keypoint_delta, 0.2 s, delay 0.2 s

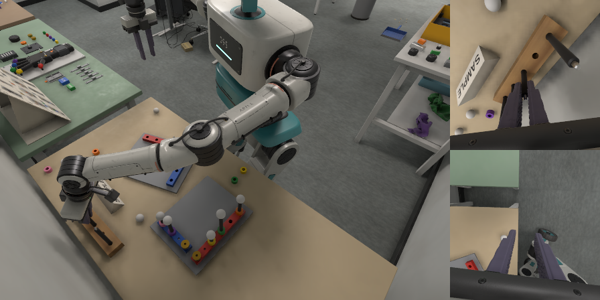R -332 577 1008, 0 100 0, 75 0 66, 35. L -420 721 327, -31 95 1, -2 0 -100, 10. Base. Camera 804, 0 77 63, 100 0 0

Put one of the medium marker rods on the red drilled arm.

R500500500 L500483500500500511500500490 B500500500
